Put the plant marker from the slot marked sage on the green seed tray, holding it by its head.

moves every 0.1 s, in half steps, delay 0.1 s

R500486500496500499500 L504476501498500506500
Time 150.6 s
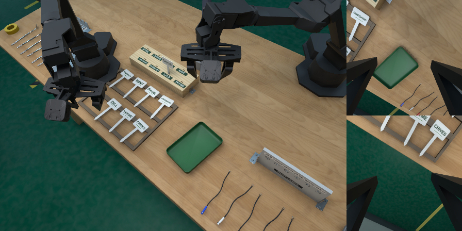C557 R428642350500600501599500489066 L515638367501600501599499489066

R511488512501504496500 L517472500
R526490530511508493500 L539466499
R547492554521514488500 L569452496
R565494575531516483500 L599430494
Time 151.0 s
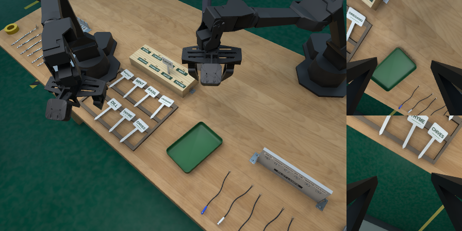C557 R431642353502600506599499485066 L519640367504600502599496488066

R577496590538520482500 L621420493
R580496598541520480500 L632418493
R581496602543522481500 L634420492494498511500
R581498602541522478500 L632426493
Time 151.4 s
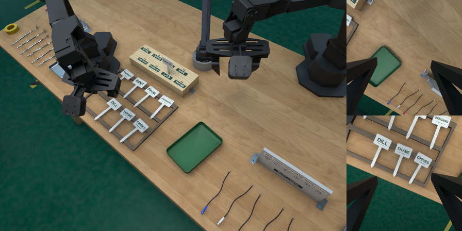C557 R443644366514596526596494472066 L536632365503600501599497488066

R582498600541522478500 L628432492
R582496600540522478500 L622438491495500509500
R581492602540522478500 L613444493
R582490605540522478500 L602450493
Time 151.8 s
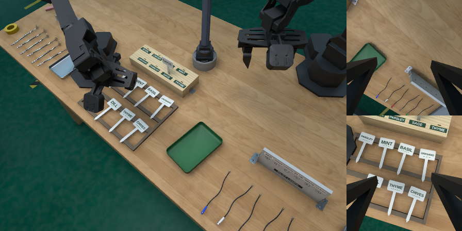C557 R455646381527585546591494458066 L554626363501600500599499488066

R583492601538524477500 L588456497
R585496595538524477500 L575462498
R583500590536524476500 L554470502
R575504588536524476500 L537476504
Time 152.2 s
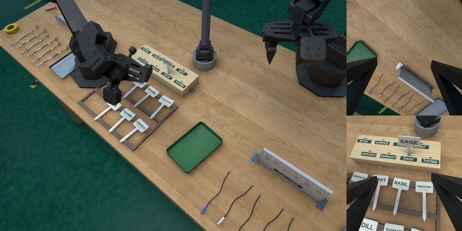C557 R468648395541569559584497445066 L565622362500600500599500488066

R567504582533522478500 L521480505
R557506573528520480500
R545506558522516484500
R536510542517514487500
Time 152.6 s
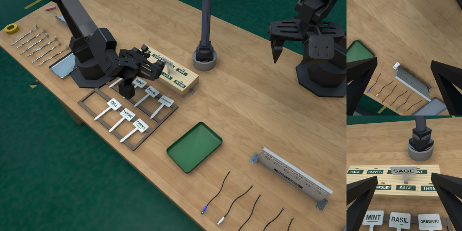C557 R477652406554554565577501436066 L566622362500600500599500488066

R524508528512510489500
R516506516
hold
hold
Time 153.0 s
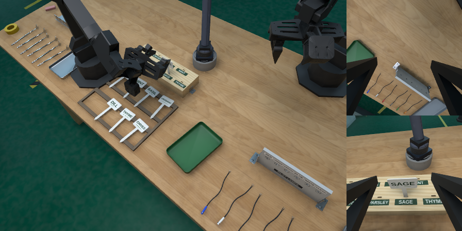C557 R480653409558548566575501433066 L566622362500600500599500488066

R504500506499502496500
R509502516496504488500
R514510526491508482500
R517534531494508485500
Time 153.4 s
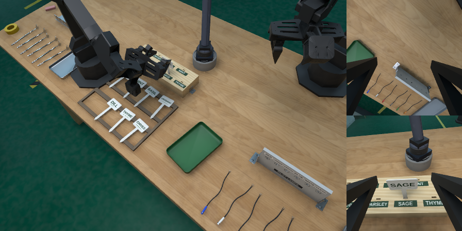C557 R481655411561547564573498432066 L566622362500600500599500488066

R517554529498506493500
R517560525
R516560520
R514546515
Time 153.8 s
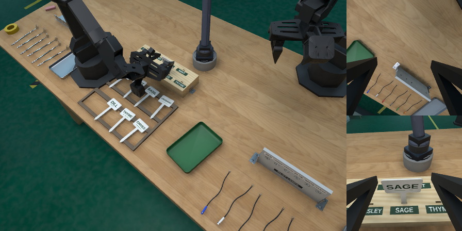C557 R483664415563546563572495431066 L566622362501600500599499488066

R511530512
hold
R504508506
hold
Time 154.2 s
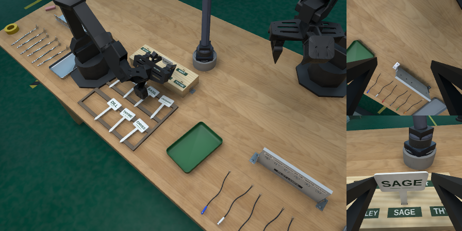C557 R484668416563545563572495431066 L566622362501600500599499488066

R504500501501502498494
hold
hold
R502500501500500500494
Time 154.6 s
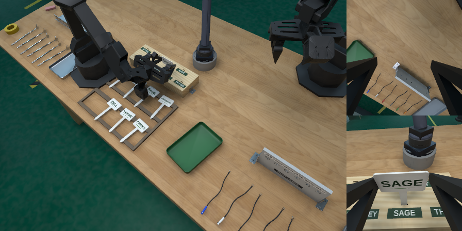C557 R484668416564545562572495430060 L566622362501600500599499488066

hold
R502500501500500500494
hold
hold
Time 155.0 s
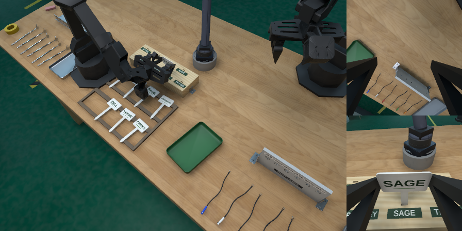C557 R484668416564545562571495430054 L566622362501600500599499489066

R502496501
R504478501497500497500
R504458499494498494500
R506440500492498493500
R506428500
R506422502
R504422501
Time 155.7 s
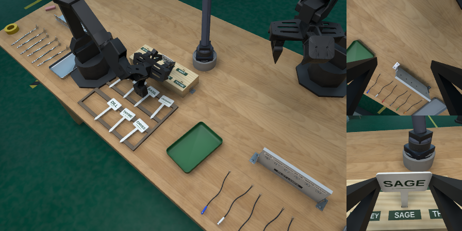C557 R485663416564546562572495430054 L566622362501600500599499489066

R502424501
R502432501
R502446501
hold
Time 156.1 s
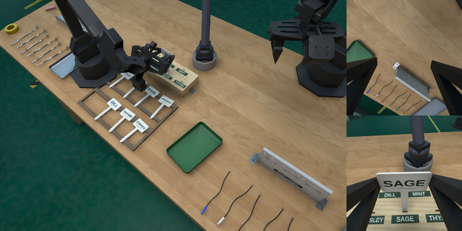C557 R485655417564546562572495431054 L566622362501600500599499489066

hold
hold
R512476479487500502500
R520478454479500512500
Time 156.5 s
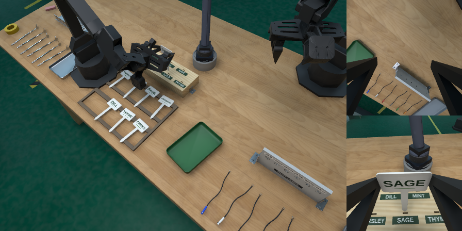C557 R484654417564546562572494431054 L566622362501600500599499489066

R529486430471502522500
R534500414467502529500
R537514407464502532500
R539520406463502534500
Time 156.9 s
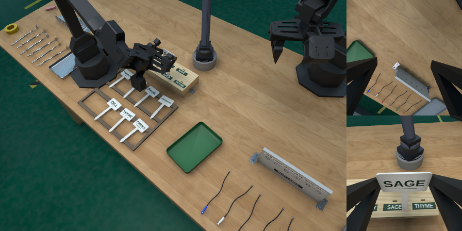C557 R488653407557561555572495431054 L566622362501600500599499489066

R540522402462500536500
R539524399462500536500
R538524397462500536500
R537526399464500536500
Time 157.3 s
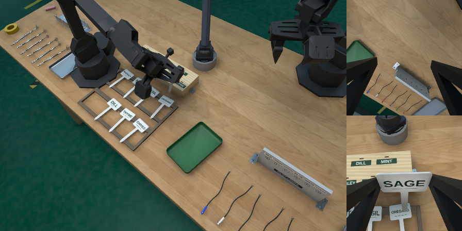C557 R493658392543581541572497431054 L566622362501600500599499489066

R538530403464500536500
R539532408464500536500
R538536409464500536500
R535536411463498538500
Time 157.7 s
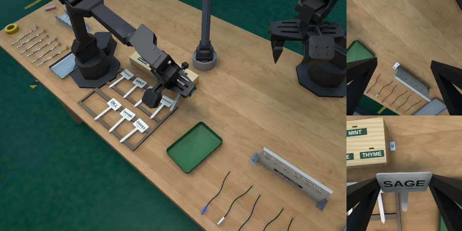C557 R498664377525594525572499431054 L566622362501600500599499489066

R534538414463498538500
R533538416463498538500
R535536419464500536500
R536534420462500536500
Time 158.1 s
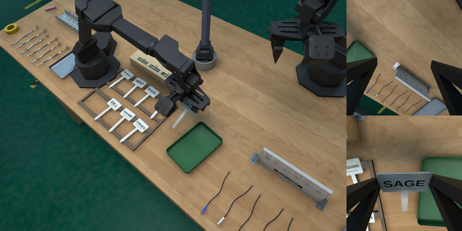C557 R502672364504600507572502431054 L566622362501600500599499489066

R536534426465500532500
R536532432466498531500
R532532445472498526500
R525526458476500521500
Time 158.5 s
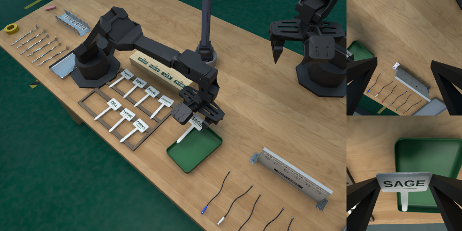C557 R507679352485598490572504430054 L566622362501600500599499489066

R517514474483500513500
R512500485
hold
hold
